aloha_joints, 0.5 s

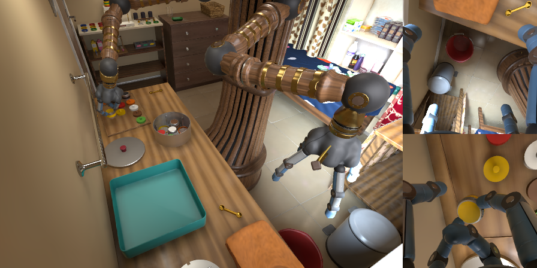R joints 41 85 -115 91 68 -77 -47, 730 -317 93, 9 -31 -95, -25 91 -32, 19, tips 0 -64 179, 29 -1 179, 0 -26 113, -29 1 178. L joints -2 77 81 95 -78 -100 44, 556 674 283, 0 0 -100, 70 -71 0, 195, tips 0 110 179, 110 0 179, 0 -110 179, -110 0 179. Torso joints 383. Base. Camera 1065 709 798, -53 -52 -67, -71 71 1
[-0.038, 1.342, 1.411, 1.666, -1.354, -1.747, 0.761, 1.00, 0.000, 0.110, 0.179, 0.110, 0.000, 0.179, 0.000, -0.110, 0.179, -0.110, 0.000, 0.179, 0.713, 1.478, -2.009, 1.590, 1.187, -1.340, -0.823, 0.10, 0.000, -0.064, 0.179, 0.029, -0.001, 0.179, 0.000, -0.026, 0.113, -0.029, 0.001, 0.178, 0.383, 0.000, 0.000, 0.000]

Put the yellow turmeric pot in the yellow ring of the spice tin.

[-0.038, 1.337, 1.415, 1.665, -1.349, -1.743, 0.763, 1.00, 0.000, 0.110, 0.179, 0.110, 0.000, 0.179, 0.000, -0.110, 0.179, -0.110, 0.000, 0.179, 0.714, 1.492, -2.002, 1.598, 1.203, -1.349, -0.826, 0.10, 0.000, -0.064, 0.179, 0.021, -0.001, 0.175, 0.000, -0.026, 0.113, -0.021, 0.001, 0.175, 0.386, 0.000, 0.000, 0.000]
